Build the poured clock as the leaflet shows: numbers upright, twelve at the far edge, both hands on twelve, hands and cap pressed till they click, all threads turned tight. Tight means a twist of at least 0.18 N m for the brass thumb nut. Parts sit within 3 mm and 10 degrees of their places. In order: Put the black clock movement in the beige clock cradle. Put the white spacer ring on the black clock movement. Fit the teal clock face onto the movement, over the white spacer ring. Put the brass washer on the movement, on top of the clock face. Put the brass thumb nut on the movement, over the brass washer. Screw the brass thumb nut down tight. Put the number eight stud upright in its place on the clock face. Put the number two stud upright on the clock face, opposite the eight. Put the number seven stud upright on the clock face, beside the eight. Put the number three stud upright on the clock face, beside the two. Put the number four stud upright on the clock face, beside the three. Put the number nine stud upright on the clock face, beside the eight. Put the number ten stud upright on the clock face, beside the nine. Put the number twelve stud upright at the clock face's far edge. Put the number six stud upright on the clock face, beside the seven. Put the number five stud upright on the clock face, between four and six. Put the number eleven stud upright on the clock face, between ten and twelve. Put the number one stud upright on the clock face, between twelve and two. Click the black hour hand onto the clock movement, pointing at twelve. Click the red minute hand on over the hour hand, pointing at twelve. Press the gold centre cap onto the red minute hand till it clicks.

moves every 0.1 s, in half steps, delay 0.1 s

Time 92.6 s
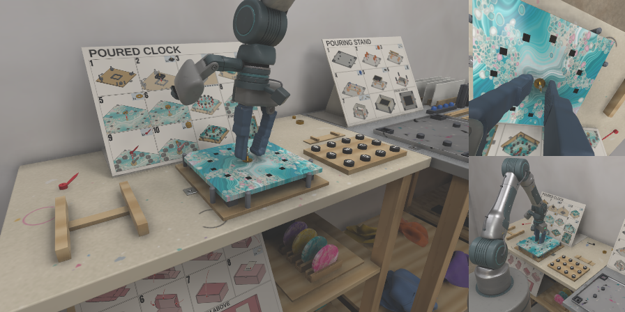C523 R506560390487599493414485451026e564424358

R512448534
R531466564
R552486588
R565498599
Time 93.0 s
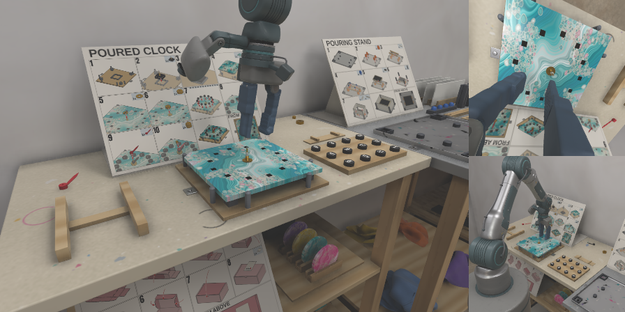C523 R508551398487599493414485451038e569420359

R567500600
R570500598
R570500598
R569500600
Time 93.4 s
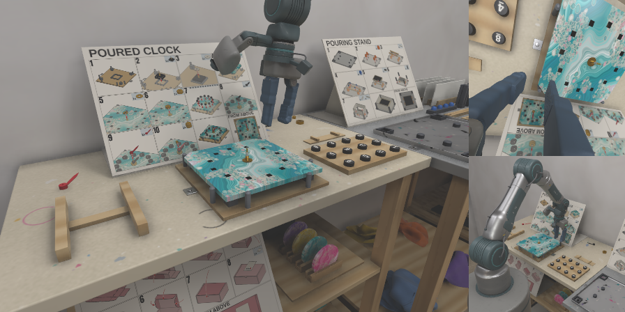C523 R524552422486599492414484451038e576424371

R567500600
R568500598
R566502597
R561508600
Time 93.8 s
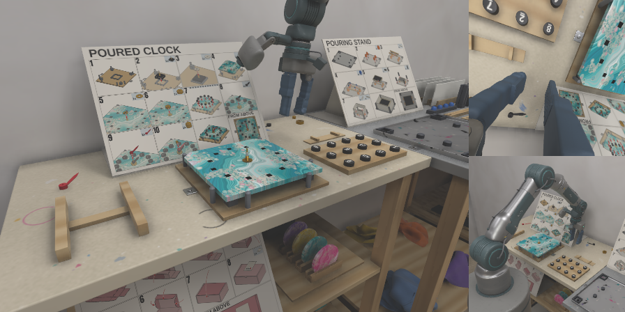C523 R538552444486599492414484451038e583430382

R552516602
R544526604
R537534605502500500500
R533538604
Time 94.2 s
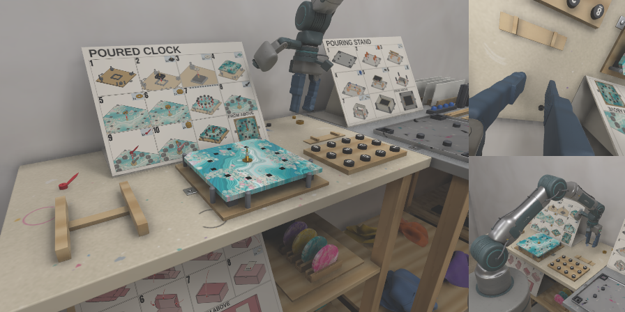C523 R548557467487599492414484451038e588442394

R532536599
R524526576
R516516550
R505506522502500500500
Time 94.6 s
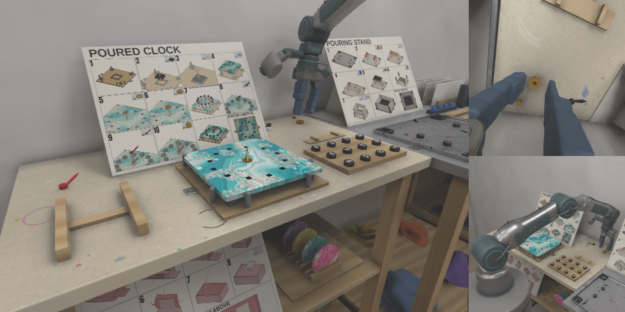C523 R554564486486599492414484451038e592465406

R503500505
hold
hold
hold
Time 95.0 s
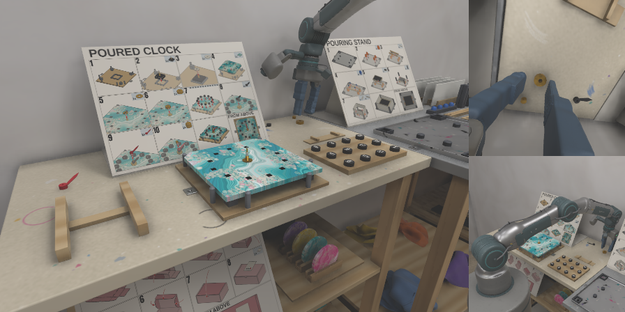C523 R554564488486599492415484451038e592470408

hold
R499496496
R498496493
hold
hold
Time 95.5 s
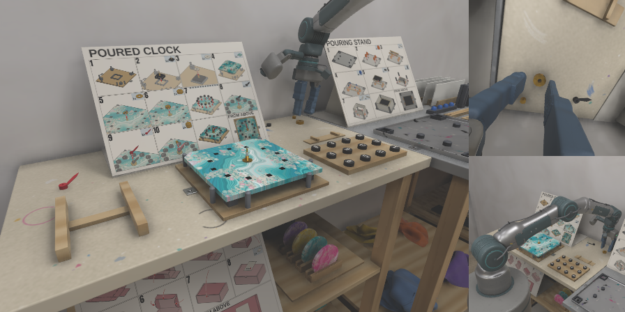C523 R554565488486599492415484451038e592469407

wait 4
R499506496500500500496
R499516496
R497526495
R499526496
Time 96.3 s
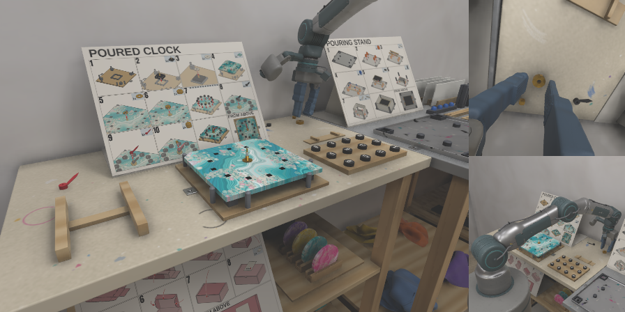C523 R554566488486599492414484451034e592471408

R500520494
R501512496
R501508496
R503506497
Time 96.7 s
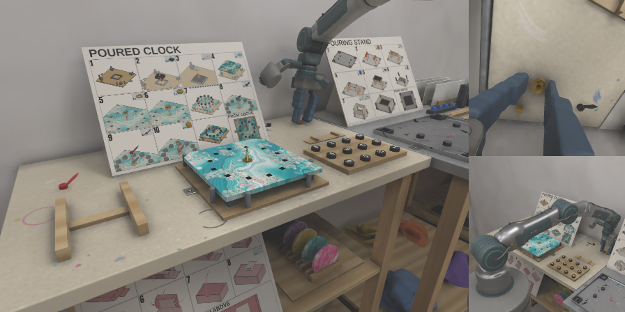C523 R554571488486599492414484451034e591474408

R503504497
hold
hold
R501504496498500501500
R501504496498500501467
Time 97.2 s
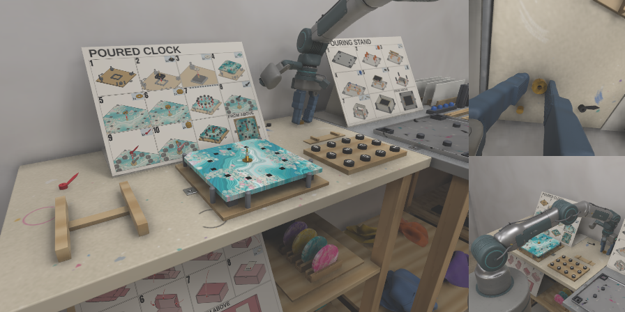C523 R554572488487599493414485451033e591474408

hold
hold
hold
hold
hold
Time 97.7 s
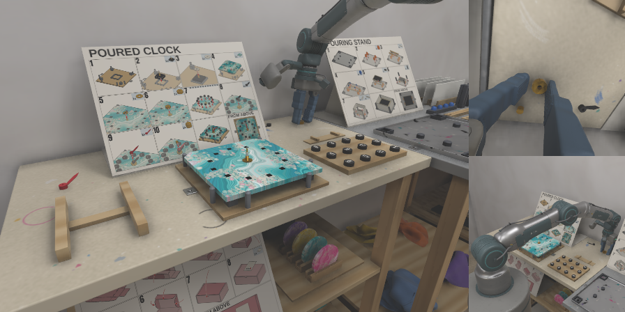C523 R554572488487599492414484451032e591475408

hold
hold
hold
hold
R500494494
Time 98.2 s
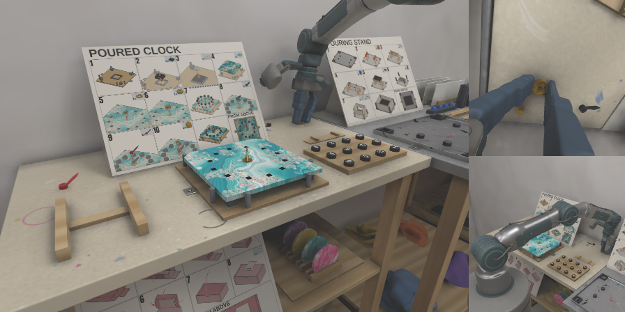C523 R554572488486599492414484451024e592475409

R500486494
R501474496
R500462494502498500500
R493460478500484500500
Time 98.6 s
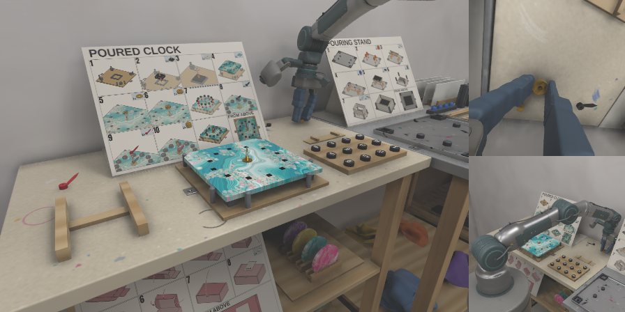C523 R554569488486599492415484451024e592473408

R484462457500464500500
R474468425500436500500
R464470398500410500500
R459472384500398500500
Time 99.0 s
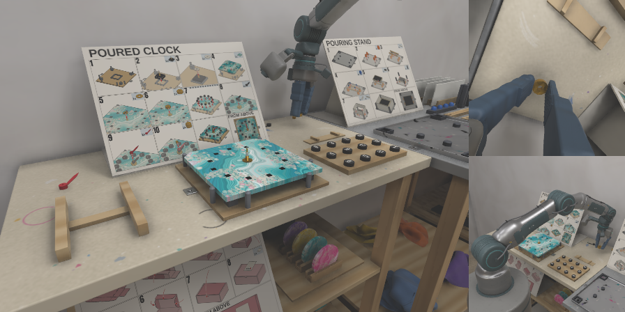C523 R550563476489599488437484424024e590462404

R459472384498394500500
R459470386499392498500
R458468390499394498500
R455466393498394500500
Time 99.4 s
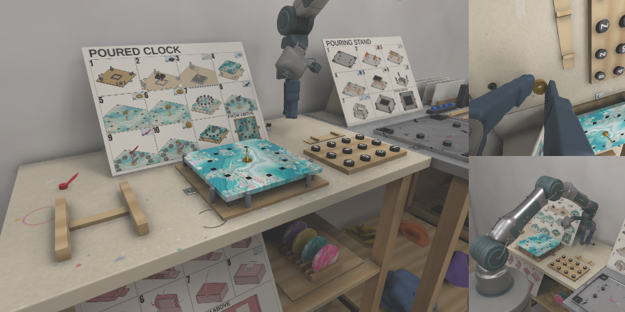C523 R541557453501599485510485402024e582445393

R454466397498394500500
R451466401500392500500
R449466402500394500500
R448464404500394498500
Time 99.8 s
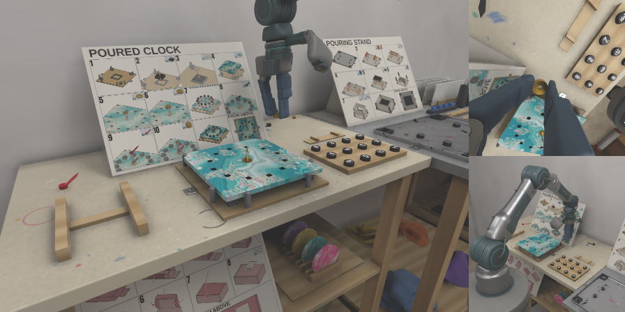C523 R533552434510599489570485431024e574433379

R446466406500394498500
R445474407500394500500
R445486409500394500500
R448510412500396500500
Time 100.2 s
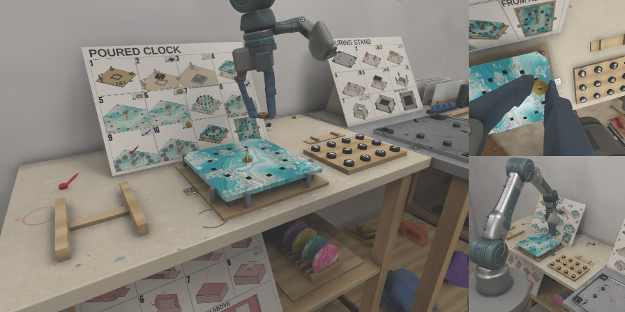C523 R520545411515599502598485511024e568424363

R451532419500402502500
R462536439500422502500
R477526459500448502500
R491512479500474502500
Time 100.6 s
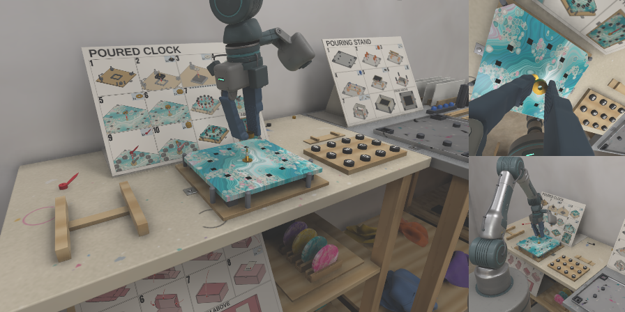C523 R511551396511599511571484568024e563422353

hold
hold
R502498500
hold
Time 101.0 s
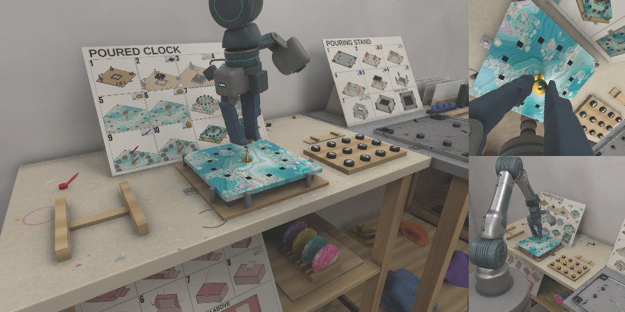C523 R510552395510599511566485573024e562422352

hold
R504498501
hold
hold
R502498500
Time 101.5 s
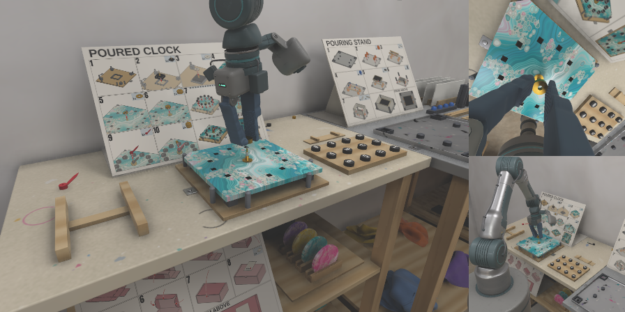C523 R510553395510599511567485573024e562422352

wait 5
R502498499
R505500497
R505508497
R505514497500500498500
R503524497
